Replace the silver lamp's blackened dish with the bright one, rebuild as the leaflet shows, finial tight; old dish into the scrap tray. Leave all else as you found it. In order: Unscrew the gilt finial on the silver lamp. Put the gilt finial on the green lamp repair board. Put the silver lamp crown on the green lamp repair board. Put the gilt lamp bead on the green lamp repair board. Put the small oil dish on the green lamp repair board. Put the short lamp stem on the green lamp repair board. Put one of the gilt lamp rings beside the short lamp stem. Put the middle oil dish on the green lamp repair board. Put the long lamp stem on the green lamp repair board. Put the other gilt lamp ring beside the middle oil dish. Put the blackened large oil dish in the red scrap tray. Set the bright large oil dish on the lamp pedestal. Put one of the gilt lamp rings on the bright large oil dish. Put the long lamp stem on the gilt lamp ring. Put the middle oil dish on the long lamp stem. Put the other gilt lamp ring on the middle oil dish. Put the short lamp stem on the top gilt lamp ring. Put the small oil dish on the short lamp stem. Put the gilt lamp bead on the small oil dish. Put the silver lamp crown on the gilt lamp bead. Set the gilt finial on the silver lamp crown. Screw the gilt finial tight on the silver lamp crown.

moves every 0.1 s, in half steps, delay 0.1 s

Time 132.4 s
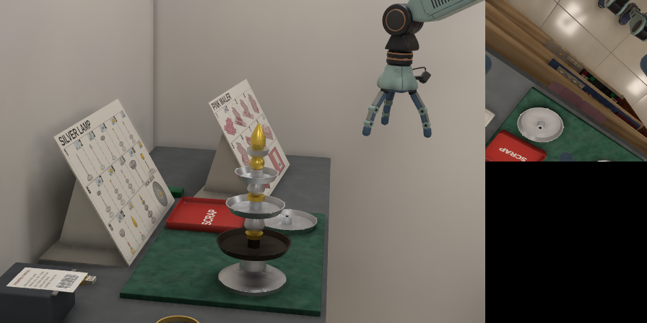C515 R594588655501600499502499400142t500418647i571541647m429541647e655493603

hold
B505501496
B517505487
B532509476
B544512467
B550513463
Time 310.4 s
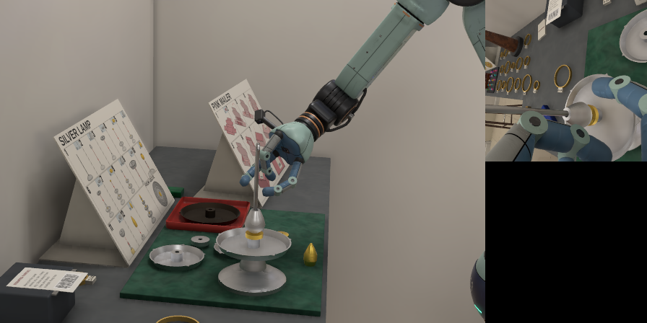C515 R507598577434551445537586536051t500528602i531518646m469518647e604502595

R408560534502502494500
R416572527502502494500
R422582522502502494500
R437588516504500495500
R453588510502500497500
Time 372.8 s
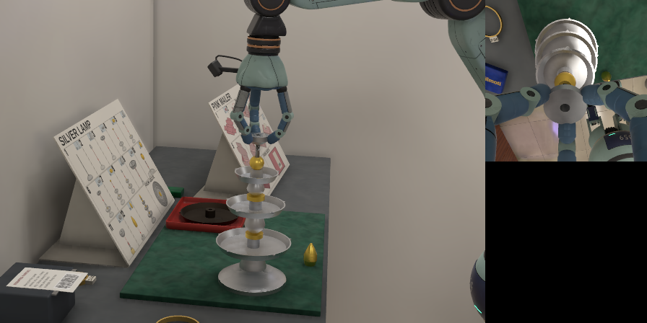C515 R510574564500600500576500566032t500475645i520513645m480513645e596506578

hold
R500500500
hold
Ri465476472m535478472
R500506500
R500512500
R500518500
R500520500
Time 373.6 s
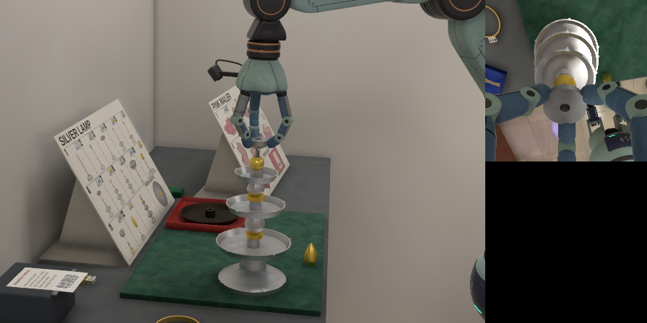C515 R510576564500600500576500566032t500475645i520512645m480512645e596507578

R500518500
R500512500
hold
hold
hold
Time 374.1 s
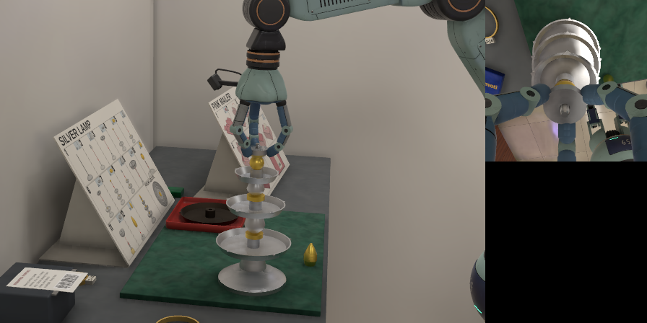C515 R510580564500600500576500565032t500475645i520512645m480512645e596507578

Rt500517493i480486489m520487489
Rt500499500i499500500m501500500
Rt500498500i502501500m498501500
Rt500497500i503502500m497502500
Rt500493500i507504500m493504500
Rt500492500i508504500m492504500
Rt500495501m494503501
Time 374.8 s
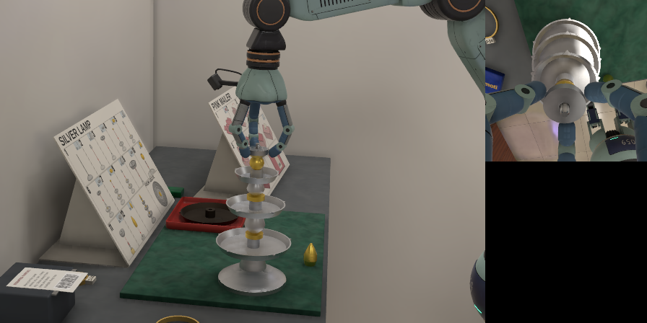C515 R510580564500600500576500566045t500468646i526515646m475515646e596507578

Ri503501501
hold
hold
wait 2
R500480500t500504499i496498499m503498499
R500460500t500509497i489494496m510493496
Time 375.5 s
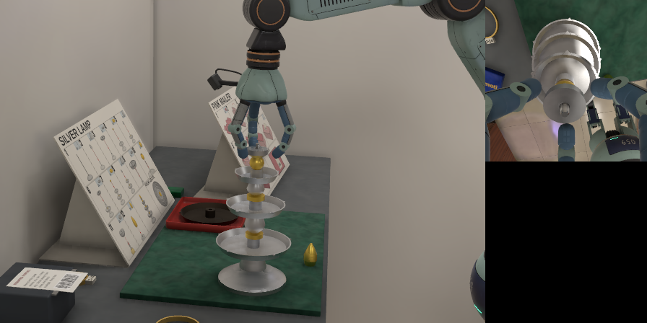C515 R510579564500600500576500565053t500465647i530517647m470518647e596507578

R503452502500492500500t500504499i494497499m505497499
R506458505500484500500t500498501i502501501m498501501
R519462514500472500500
R536470526500458500500
R556498539501436498500
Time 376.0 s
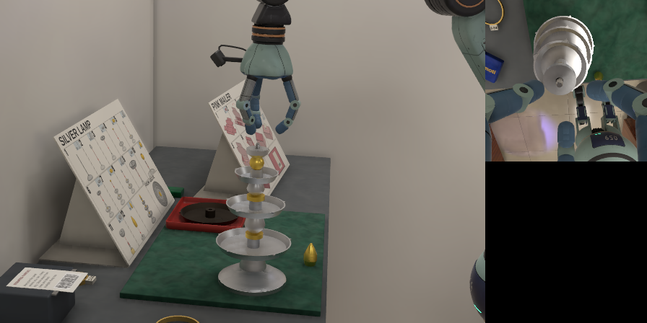C515 R513568566500600500564501577047t500468647i527516647m473516646e598505579

R566530546503420500500
R563554543502408501500
R554566537500402500500
R546574531501396498500
R539576528503396500500
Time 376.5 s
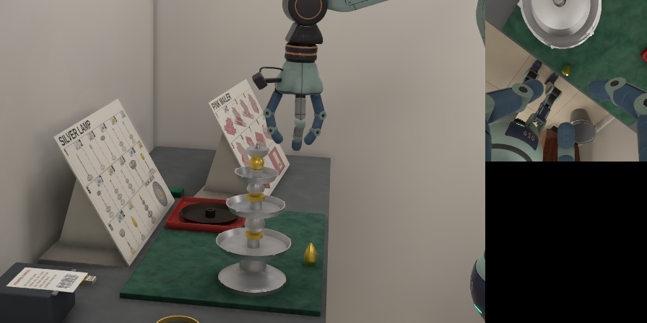C515 R529580577500600499487501599049t500467647i528516647m472516646e613496584

R532578524503396500500
R529580521500398500500
R525584516500398500500
R522592514502396501500
R518598513502400501500
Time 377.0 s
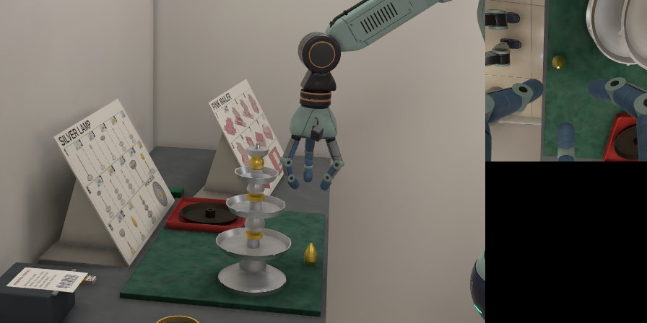C515 R538602582500600499410500545049t500467647i528516647m472516646e614496585

R515600511503406500500
R508590506503422500500
R503574502500444500500
R502552501500464500500
R502532501500480500500
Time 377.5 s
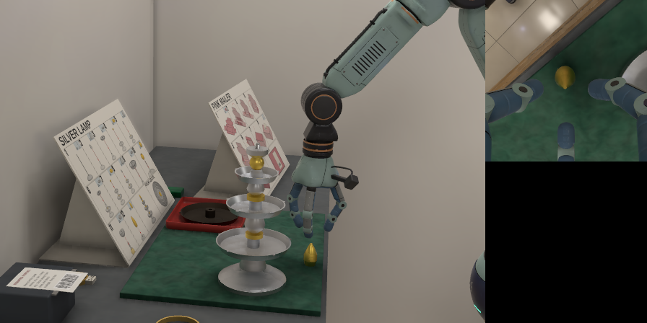C515 R541626584500600500403500475049t500467647i528516647m472516646e603502586

R502514501
R500504500
hold
hold
R500520500t500505500i496498500m504498500
R502538501502500501500t500504499i496498499m504498499
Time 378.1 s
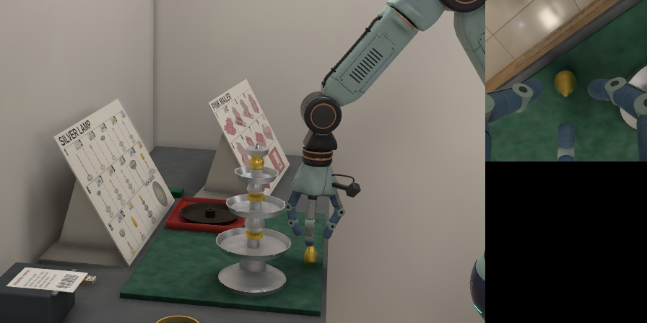C515 R541629584500600500405500470049t500467647i528516647m472516646e600503586

R500546500t500504500i497498500m503498500
R500542500t500504499i495497499m504497499
R500534500t500501500i499500500m501499500
R500522500
Rm499501501
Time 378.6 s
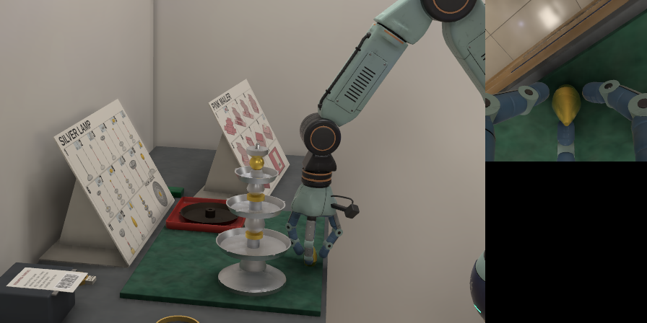C515 R541640585500600500405500470038t500473646i523513646m476513646e594508586

hold
hold
Rt500504500i496497500m504498500
hold
Rt500504500m505497500
Rt500504500i496498500m504497500
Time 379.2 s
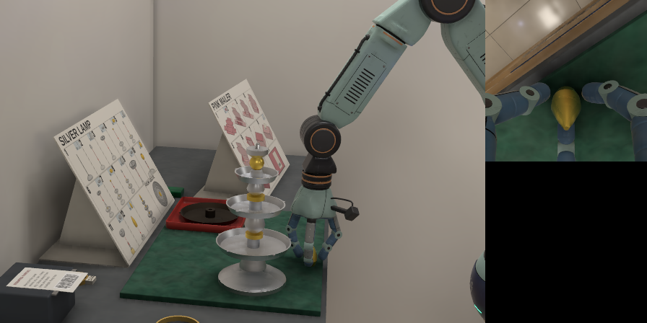C515 R541640585500600500405500470034t500475646i521512646m478513647e593508586

Rt500504500i496498500m504497500
Rt500504500i496498500m505497500
Rt500504500i496498500m505498500
Rt500502499i497498498m503498498
Rt500506497i492495495m508496495
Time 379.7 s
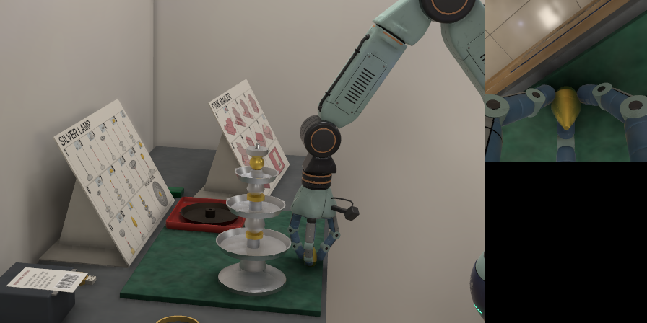C515 R541640585500600500405500470025t500480647i518510647m482510648e593508586

R500502500t500510496i487492493m513493493
Rt500510495i487492493m514492493
Ri487493494
Rm513493494
hold
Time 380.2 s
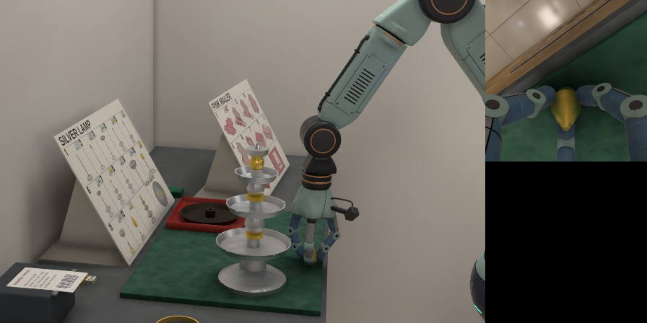C515 R541641585500600500405500470023t500480646i517509646m483509646e593508586

hold
R500484500500498500500
R500466500500492500500
R500450500500482500500
R498438499500468500500
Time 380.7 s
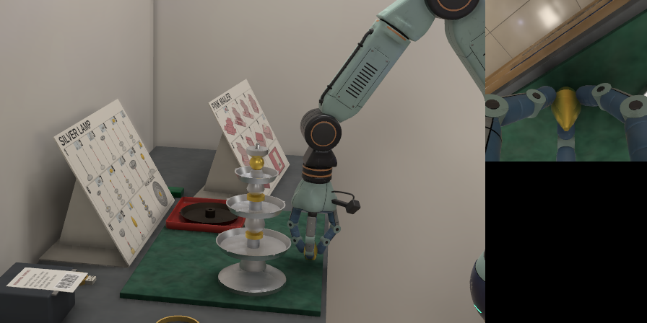C515 R541636585500600500406500466023t500481646i517510646m483510646e595507586

R495420496500446500500
R492406494500426500500
R487398491500410500500
R484398488501402498500
R481400486503396500500
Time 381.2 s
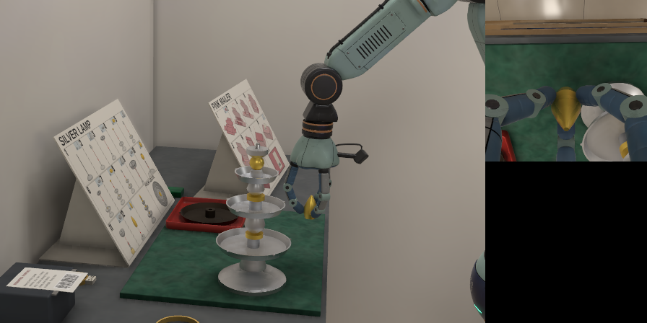C515 R539612583499600500445499416023t500481646i517510646m483510646e608499585

R477406483503394500500
R476412482501396498500
R471414479501394498500
R465416477500394500500m512492493
R458416472500394500500
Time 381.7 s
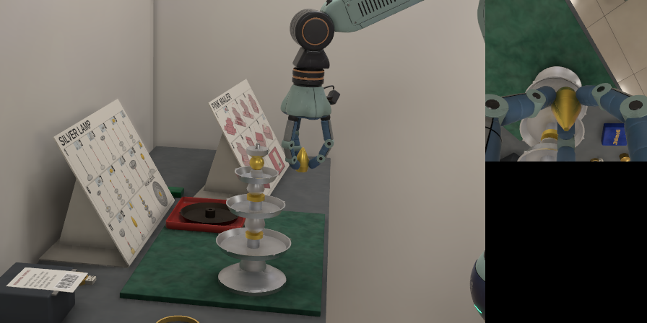C515 R532586578500600500541500409023t500481646i517510646m483510646e614496584

R452420465502398501500
R443426459502404501500
R437440457500418500500
R440462461500438500500
R450484466500458500500
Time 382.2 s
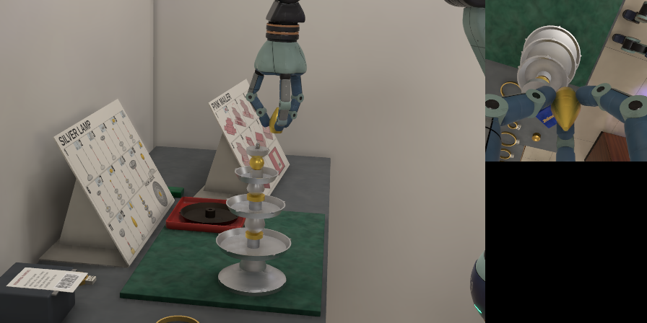C515 R517567568500600500596500472023t500480646i517510646m483509646e605501581

R466496475500476500500
R482500487500488500500
hold
R500502500499500502500
hold
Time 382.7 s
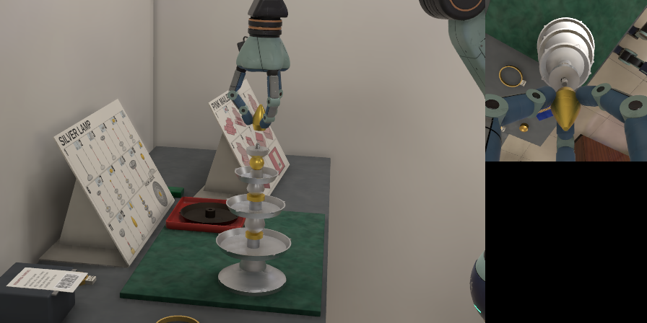C515 R511566563500600500599500488023t500480646i517510646m483509646e596506578

hold
R497512500
R496526502
R496528502
R497520500
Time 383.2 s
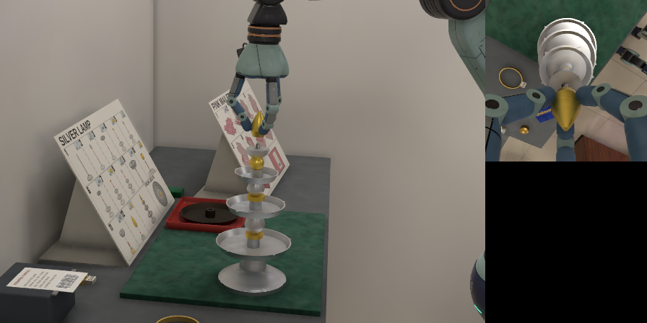C515 R510569564500600500599500488023t500480646i517510646m483509646e596506578

R500516500
R501512498
R500506500
Rt500506497i492495496m509496496
hold
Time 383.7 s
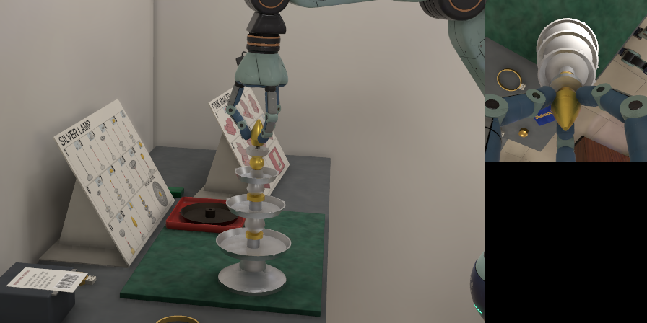C515 R510573564500600500599500488023t500480646i517510646m483509646e596507578

R500500500t500506498
hold
R500504500502502501500
R500506500500512500500
R500504500500552500500
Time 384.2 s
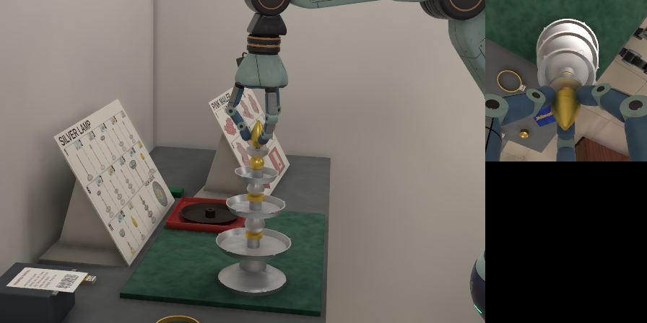C515 R510573563499600500599501486023t500480646i517509646m483510646e596506578

R499502502500594500500t500507497i490496496m509493496
R499502502498612499500t500508497i489495495m510492495
R499502502498618499500t500509496i487494494m512491494
R499502502498618499500
R500502500497618500500t500509496i487493494
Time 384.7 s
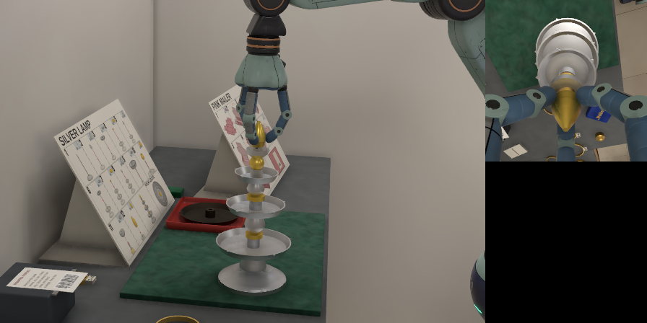C515 R510573563500600500550500413023t500481646i517510646m483510646e596507578

R500502500499616502500
R499502502500618500500
R499502502498618499500
R499502502497618500500
R499502502497616500500
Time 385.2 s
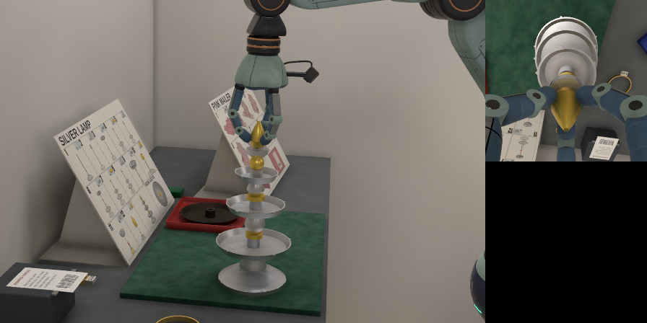C515 R510573563500600500445500416023t500481646i517509646m483510646e596507578

R499502502498618499500
R499502502498616499500
R499502502500616500500
R499502502499618502500
R500502500497620500500
